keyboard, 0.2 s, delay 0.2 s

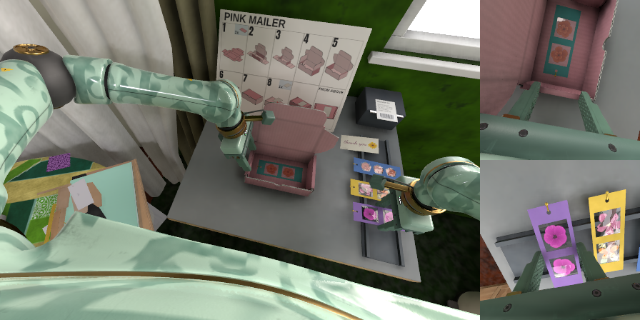R 365 535 143, 1 100 1, 22 -1 98, 50. L 27 508 301, 33 94 -8, -23 0 -97, 59. Base. Camera 1376, 0 87 50, 100 0 0

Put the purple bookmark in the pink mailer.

R> x4
